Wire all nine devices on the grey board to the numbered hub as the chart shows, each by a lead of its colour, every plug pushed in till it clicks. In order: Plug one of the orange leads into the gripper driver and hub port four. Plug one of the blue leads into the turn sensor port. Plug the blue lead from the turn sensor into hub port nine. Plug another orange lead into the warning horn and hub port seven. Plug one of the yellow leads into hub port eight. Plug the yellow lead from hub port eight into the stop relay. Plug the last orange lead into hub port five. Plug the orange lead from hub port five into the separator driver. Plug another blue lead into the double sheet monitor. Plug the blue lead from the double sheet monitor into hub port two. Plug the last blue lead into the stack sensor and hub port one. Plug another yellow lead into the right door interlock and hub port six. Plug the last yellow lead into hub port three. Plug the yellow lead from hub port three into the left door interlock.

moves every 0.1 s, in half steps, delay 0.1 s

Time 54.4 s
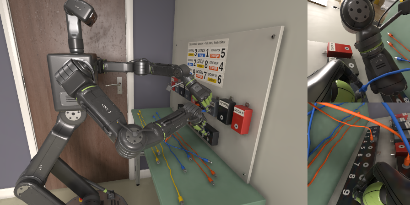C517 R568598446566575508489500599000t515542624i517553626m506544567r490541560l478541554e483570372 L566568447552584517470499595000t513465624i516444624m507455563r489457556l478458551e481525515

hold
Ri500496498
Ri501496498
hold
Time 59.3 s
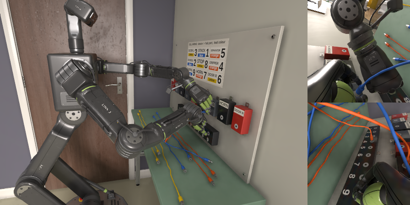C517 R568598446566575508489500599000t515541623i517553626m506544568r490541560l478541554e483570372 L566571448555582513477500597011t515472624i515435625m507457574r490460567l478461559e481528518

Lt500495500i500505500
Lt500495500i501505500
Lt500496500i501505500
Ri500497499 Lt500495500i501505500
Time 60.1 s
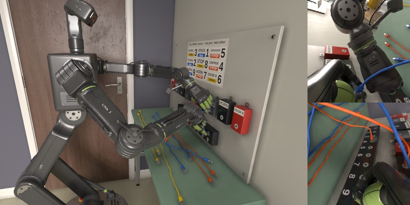C517 R568598446566575508489500599000t515541623i517553626m506544568r490541560l478541554e483570372 L566571448555582513477500597000t515465624i516443625m507457574r490460566l479461559e481528518

Lm500500497r500500497l501500497
Lt500496499i500502499m500500497r500500497
Lt499499500i499500500m500500497r500500497l500500498
Lm500500497r500500497l500500498
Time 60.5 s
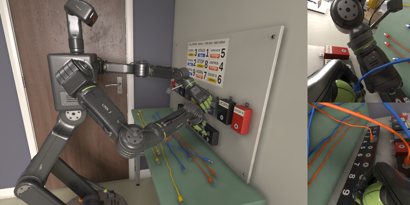C517 R568598446566575508489500599000t515541623i517553626m506544568r490541560l478541554e483570372 L566571448555582513477500597000t516461623i517447624m507457569r490460561l479461555e481528518

Lm500500497r500499498l500499498
Rt500504499 Lt500498499i500501500m500499498
hold
L495496503r499498499
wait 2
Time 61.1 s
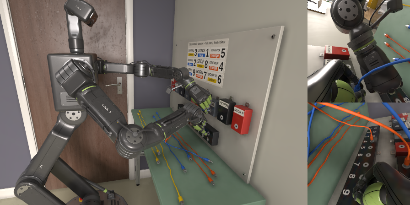C517 R568598446566575508489500599000t515542623i517553626m506544568r490541560l478541554e483570372 L566571448555582513477500597000t516461623i516446624m507456566r490459559l479460553e481528518

L495496503t500498500
hold
hold
Li500502499
Lt500498499
Rt500503499
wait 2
Lt500499500i500501500
Lt500502500i500498500
L496494501t500504500i500496500
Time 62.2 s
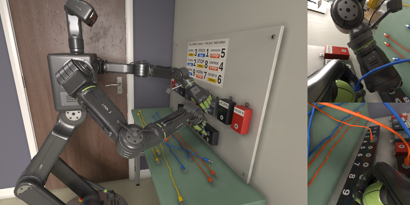C517 R568598446566575508489500599000t515542623i517553626m506544568r490541560l478541554e483570372 L566571448555582513477500597000t516461623i516446624m507456566r490458559l479460553e481528518

L494494501t500508500i499493500m500500501r500500501l500500501
L494494501t500508501i499491501m500500502r500502503l500501503
Li499492501m500499503r500501505l500501504
Lt499504501i499496501m499499503r500501505l500501504
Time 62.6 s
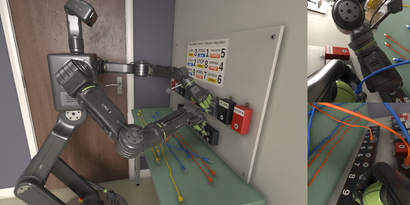C517 R568598446566575508489500599000t515542623i517553626m506544568r490541560l478541554e483570372 L565571448555582513477500597007t516469624i516437625m507456568r490459561l478460555e481528518

Lm499500502r500499503l501500503
Lm500500502r500500502
Lm500500502l500500501
L496498501m500500502r500501501l500500501
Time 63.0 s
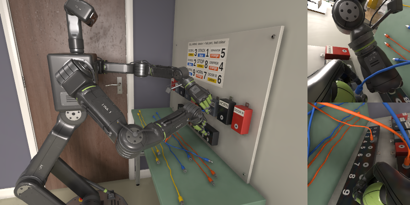C517 R568598446566575508489500599000t515542623i517553626m506544568r490541560l478541554e483570372 L565571448555582513477500597012t515471624i515434626m506455571r490459565l479461559e481528518

Lm500500502
L496500501
Lm500501501
Lm500501501
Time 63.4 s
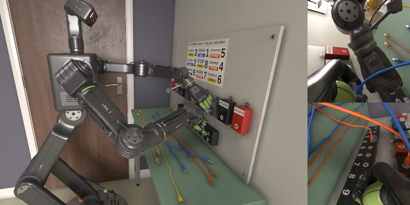C517 R568598446566575508489500599000t515542623i517553626m506544568r490541560l478541554e483570372 L565571448555582513477500597012t515472624i515435626m506455573r490460566l479461559e481528518

hold
Lm500500501
Rt500502499
hold
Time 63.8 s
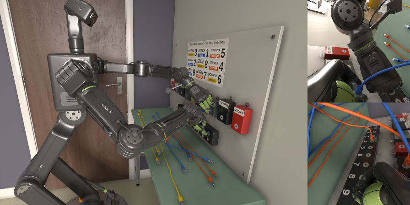C517 R568598446566575508489500599000t515542624i517553626m506544568r490541560l478541554e483570372 L565571448555582513477500597011t515472624i515435626m506456574r490460566l479461559e481528518

hold
L496492501
L498488502
L498488502
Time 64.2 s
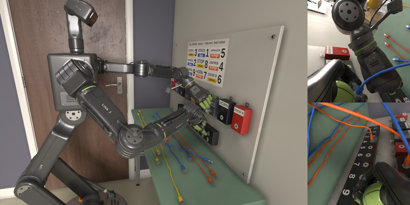C517 R568598446566575508489500599000t514541623i517553626m506544568r490541560l478541554e483570372 L565570448555582513477500597011t515472624i515435626m506456574r490460566l479461559e481528518

hold
hold
Rt500503499 Lt500497500i500503500
Lt500495500i500506500
Lt500495500i501506500
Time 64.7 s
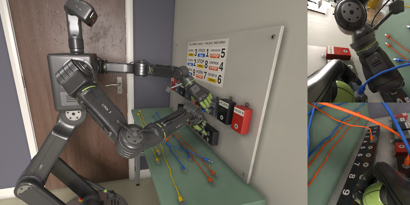C517 R568598446566575508489500599000t514541623i517553626m506544568r490541560l478541554e483570372 L565569448555582513477500597010t515471624i515435626m506456574r490460566l479461559e481527518

Rt501503499 Lt500495500i501506500
Lt500495500i501506500
Lt500498499i500503499
Lt501493498i501508497m500500499r500500499l500500499
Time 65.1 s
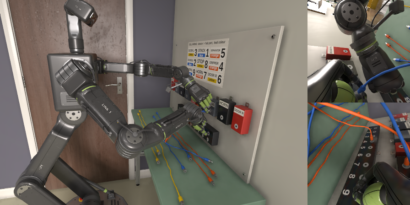C517 R568598446566575508489500599000t515542623i517553626m506544568r490541560l478541554e483570372 L565569448555582513477500597003t515467625i516441626m506456574r490460566l479461559e481527518

Lt501488496i502512495m500500497r500500497l501500497
Lt501486495i502513495
Lt501485495m500500497r500500497l501499497
Lm500500497r500500497l501500498
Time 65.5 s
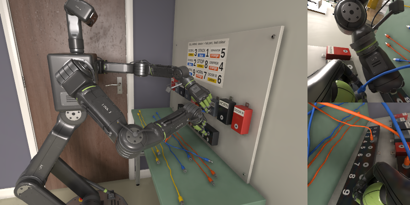C517 R568598446566575508489500599000t515542623i517553626m506544568r490541560l478541554e483570372 L565570448555582513477500597002t515466624i516443625m507456572r490460563l479461557e481527518

Lt502487496i502513496m500500497l500500498
Lm500500497r500500497l500500498
Lt502486495i502514495m500500497l500500498
L500496502t503478492i504521491m500500497r500499497l500499498
L505494503t503473489i505526488m500500497l500499498
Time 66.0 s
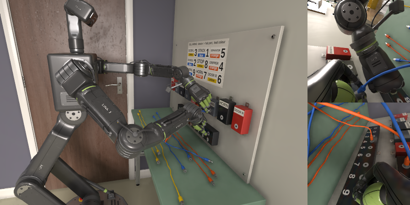C517 R568598446566575508489500599000t515542623i517553626m506544568r490541560l478541554e483570372 L565569448555582513477500597002t515466624i516443626m507456567r490460559l479460554e481527518

L511492506m500500497
L518494512t502473489r500499499l500499499
L519498514m500499498l500499499
L517498516
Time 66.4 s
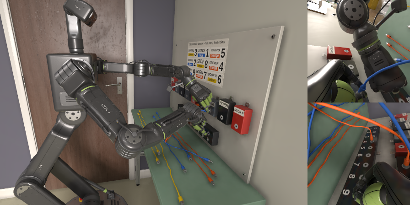C517 R568597446566574508489500599000t515542623i517553626m506544568r490541560l478541554e483570372 L567569447555583513478500597001t517466624i516443626m507456564r490459557l478459552e481528516

L515498516t499473489r499499499
hold
hold
Rt500504499
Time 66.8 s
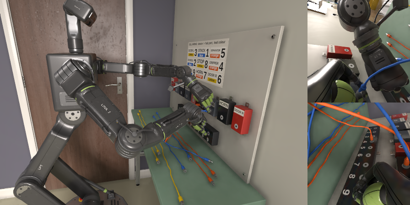C517 R568598446566574508489500599000t515542623i517553626m506544568r490541560l478541554e483570372 L568569448555583512478500598001t518465624i516443626m507454563r490458556l478458551e481528515

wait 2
L506498510
L499498506t498476490i504524489r500499499
L497496503t499489496i502511496
Lt501500500i500499500r500501500
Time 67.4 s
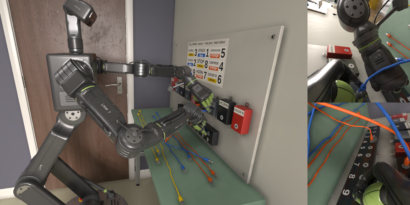C517 R568598446566575508489500599000t515542623i517553626m506544568r490541560l478541554e483570373 L567569448555583513478500597002t518465624i516443626m507454563r490458556l478458551e481528515

Lt501502500i500497500r500501500
Rt500503499 Lt500504500i499496500
Lt499507500i499493500m500500502r500500503l500501501
Lt498505500m500502507r500501503l501502505
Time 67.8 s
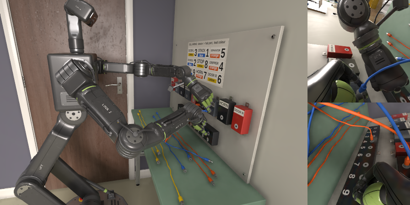C517 R568598446566575508489500599000t515542623i517553626m506544568r490541560l478541554e483570372 L568569448555582513477500597006t518468624i516440626m507455563r490458556l478458551e481528516

Lt497502500i499496500m500501504r500501507l500501504
Lm500501506l500501502
R494496501 L492496500i500501500m499499504r500500503l501502503
R488494499 L486494499r500500502
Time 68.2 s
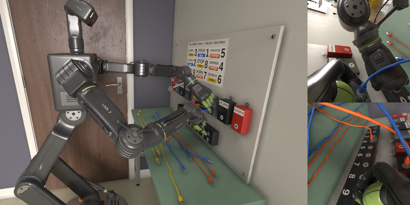C517 R568598446566575508489500599000t515542623i517553626m506544568r490541560l478541554e483570372 L568569448555582513477500597013t516473624i515434626m507456568r490460562l478460555e481528516

R480488498 L478488497m500500502r500500502l501501503e499484512
R474482496 L472482496m500500502r500500502e499480516
R474484490t500500499i500499500r500500501l501499501 L459480508r500500502e496484536
R479490485t500492500i499507501m500500503r500500502l500500502 L444480523m500500502l500499501e491484559
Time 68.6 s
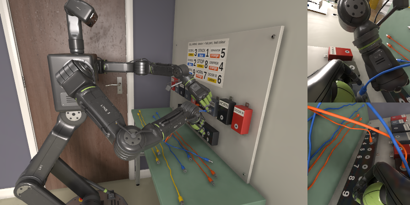C517 R565596445566575508489500599000t515542623i517553626m506544568r490541560l478541554e481570369 L564567447556582513477500597012t515472624i516435626m506456572r490460565l479462558e481525519

R480496481t500486500i498513500m500500505l500500502 L426480539e487486577
R479498475t500486501i498513500m500500505r500500502l500500502 L412476548m500501501e479486587
R481498473500506500500m500500502r500500502 L409482560e469484594
R485500476500514498500t500497501m500500501r500500502l500500502 L413494571
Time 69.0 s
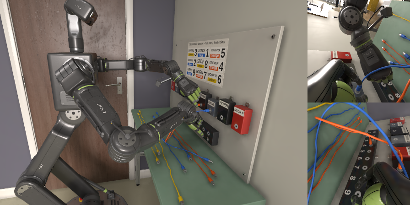C517 R561595441566574508489500599009t514530624i516564626m506544573r490541562l478540556e478568364 L550562454556582513477500597012t515472624i516435626m506456574r490460566l479461559e478521535

R488498481502518498500r500500502 L428510585
R493498486502518498500r500500502l500500501 L446522595
R495500487500518498500 L456532599502492500500
R495500487501518496500l501499501 L461534596502482498500
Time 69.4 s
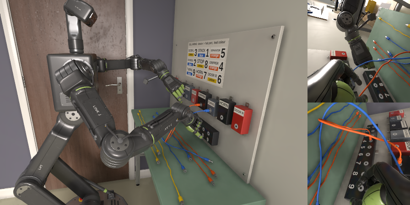C517 R558595436567574501500498600013t514527624i515567626m507544574r490540565l478540558e474570360 L535564471556582513477500597012t515472624i516435626m506457574r490460566l479461559e468522556

R495500487500518498500t501501500 L464530582502472498500
R495498487500520498500 L468526571503466497500
R497500487502520498500 L472520561503462495500
R497502485502518498500 L475522560503460497500
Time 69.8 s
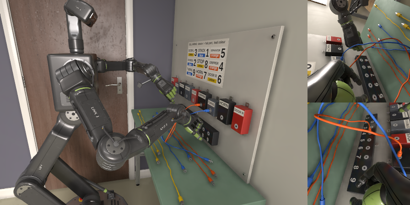C517 R558596432568573492514498599013t515528625i515567626m507544574r490540566l479539559e471572360 L527571490554581524460500592011t515472624i516435626m506457574r490460566l479461559e458527568

R497500485501518496500 L475522560503462497500e480514516
R497502487501518496500 L474522562503462495500
R497502487500518498500 L474520562503462495500
R499504487500520498500 L474522562505462495500
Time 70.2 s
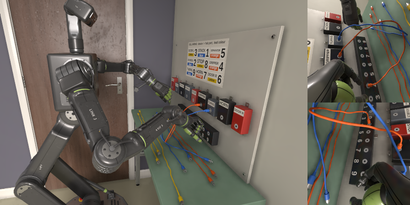C517 R558596429568572484528496596013t515528625i515567626m507544574r490540566l479539559e468575361 L522576503548578540436500577011t515472624i516435626m506457574r490460566l479461559e453531573

R500504490500520498500 L475522560505462495500
R500508490502518498500 L474522562503460495500
R504508491503518497500 L474520562503462497500
R504510493500518498500 L474520562503462497500e486512507
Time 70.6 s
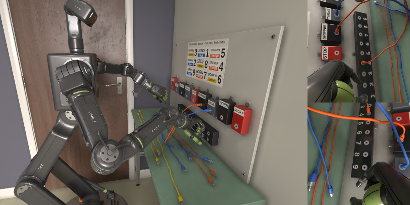C517 R558598426565572475541494591013t515528625i515567626m507544574r490540566l479539559e465579363 L517581517537576554417501555011t515472624i516435626m506457574r490460566l479461559e449536575

R505510495500520498500 L477522560503462495500e489512506
R507512497501518496500 L481526559505462495500
R506514499500518498500 L494532556505462495500
R508512502500518498500 L509540551503462495500
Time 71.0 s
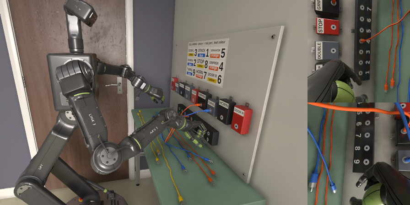C517 R559601424563571467553492585013t515528625i515567626m507544574r490540566l479539559e464584369 L512586531523573564405503530011t515472624i516435626m506457574r490460566l479461559e446539577

R510514502500518498500 L526546542503462497500
R512518501500518498500 L536550532503462497500
R516524501502512498500 L543550528503462495500
R518530504500506498500 L545552528503462495500e539530453
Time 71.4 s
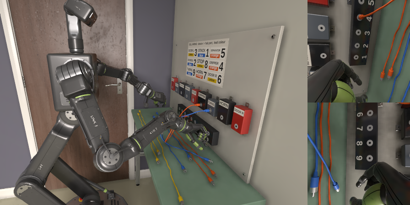C517 R561605424558571460564492577013t515528625i515567626m507544574r490540566l479539559e463588376 L516596541505572569400506502011t515472624i516435626m506457574r490460566l479461559e449546572

R516530503 L550558533503470495500e534526456
R514524503 L553564536503482497500
R510518502 L544556532500492498500
R505512503 L532540523
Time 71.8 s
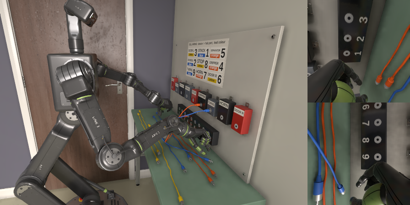C517 R565611425557570458566491575013t515528625i515567626m507544574r490540566l479539559e464590380 L526609548491570571403509480011t515472624i516435626m506457574r490460566l479461559e456552563

R502506502 L517522514
R500500500
hold
L498498500
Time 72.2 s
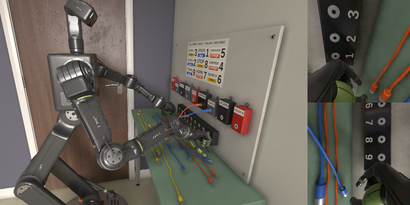C517 R567613425558570458565491575013t515528625i515567626m507544574r490540566l479539559e464590381 L531615551491570571403509478011t515472624i516435626m506457574r490460566l479461559e457555560

hold
R500504502
R500512502
R499520504502498500500
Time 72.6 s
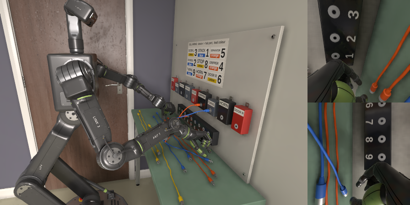C517 R567614425558570458566491575013t515528625i515567626m507544574r490540566l479539559e464590381 L531615551491570571403509479011t515472624i516435626m506457574r490460566l479461559e457555560

R500526502
R500524502
R498516502
R498510502
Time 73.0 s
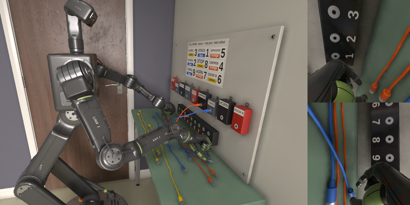C517 R567619426558571459565490575013t515528625i515567626m507544574r490540566l479539559e463591382 L531615551491570571403509479011t515472624i516435626m506457574r490460566l479461559e457555560

R499506504
R501504504
R500506502
Rt501501500
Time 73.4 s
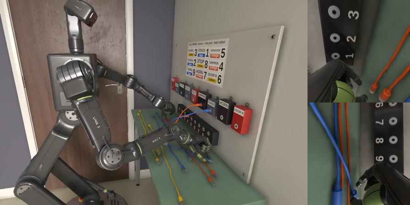C517 R567621427558571459565490575013t514527624i515567626m507544574r490540566l479539559e463591383 L531615551491570571403509479011t515472624i516435626m506457574r490460566l479461559e457555560

Rt502502500
Rt503502500
Rt504502500
hold
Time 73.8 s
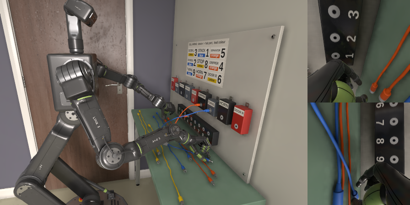C517 R567621427558571459565490576013t512527624i515567626m507544574r490540566l479539559e463592383 L531615551491570571403509479011t515472624i516435626m506457574r490460566l479461559e457555560

Rt504504500i500497500
Rt503506500i500495500
Ri500495500
Rt503506500i501494500
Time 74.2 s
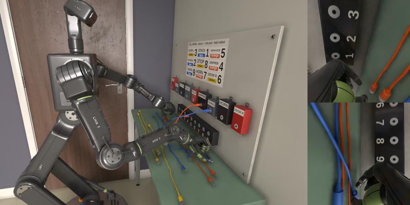C517 R567621427558571459565491575011t512529625i515565626m507544574r490540566l479539559e463592383 L531615551491570571403509479011t515472624i516435626m506457574r490460566l479461559e457555560

Rt503506500i501494500
Rt503506500i501494500
Rt503507500i500494500
R498502498t503506498i500495498
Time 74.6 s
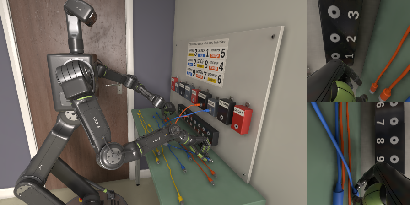C517 R567621427558571459565491576003t512533625i516559626m507544574r490540566l479539559e463592383 L531615551491570571403509479011t515472624i516435626m506457574r490460566l479461559e457555560

Rt504510497i502490496m500500498r500500498l500500498
Rt504515495i503486494m500500497r500500497
Rt504515495m500500497l501500497
R498502498500500500500t504515495i502485495m500500497r500500497
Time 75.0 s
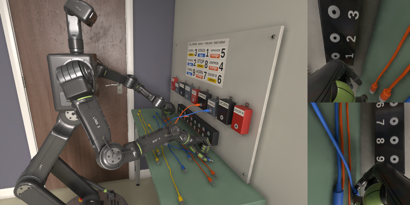C517 R567621427558570459565490576002t512534625i516557626m507544572r490540564l478539558e463592383 L531615551491570571403509479011t515472624i516435626m506457574r490460566l479461559e457555560

Rm500500497r500500497l501501498
Rm500500497l500500498
Rm500500497r500500497l500500498
hold
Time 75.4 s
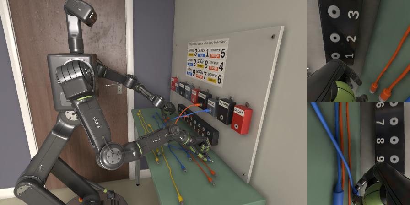C517 R568621427558570459565490576001t512534624i516557626m507544569r490540561l479540555e463592383 L531615551491570571403509479011t515472624i516435626m506457574r490460566l479461559e457555560

R498498498m500500497r500501497l500501498
R498496498
R496488499t503514496i502486495m500500497r500501498l500501498
R494482501t503510498i502490497m500501498r500501498
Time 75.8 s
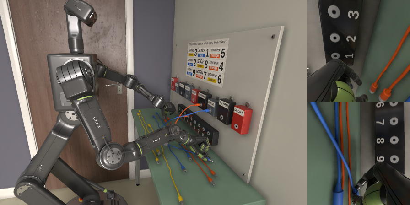C517 R568621427558571459565490576001t513534624i516557626m507544565r490541558l478541553e463591383 L531615551491570571403509479011t515472624i516435626m506457574r490460566l479461559e457555560

R485468501t502507498i501492497r500502499l500501499
R473454500500498500500t502508498m500500501r500501501l500500501
R469452499500488500500t501508498
R472460498498472500500t501509498m500499502
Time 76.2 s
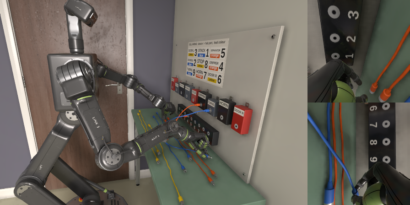C517 R565615427558571460564490576003t514533625i516557626m507545564r490542557l478541552e462591380 L531615551491570571403509479011t515472624i516435626m506457574r490460566l479461559e457555560

R478470499496464501500
R482474500496462501500t501510497l501500500
R485474503496460501500t501511497i502490497m500501499
R485474505498460502500t501512496i502489496r499500499l500500499
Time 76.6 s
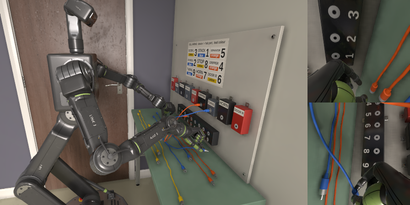C517 R560609427566570472545493589002t514533625i516557626m507544566r490542558l478541553e463584368 L531615551491570571403509479011t515472624i516435626m506457574r490460566l479461559e457555560

R486476509497462503500t501513496i502487496m500501498r499501499
R488476510497462503500t501514496i502486495r500501498l500501499
R489476512498462502500t501515495i502485494
R491476512498460502500m500500499
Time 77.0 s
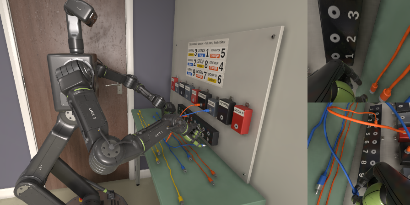C517 R557604430571570490518496598002t513534625i516557626m507545564r490543557l478541552e468572357 L531615551491570571403509479011t515472624i516435626m506457574r490460566l479461559e457555560

R493478515496460501500i503485495
R494478517496462501500
R500480529498466502500
R511480543498474502500t502512497i501488496
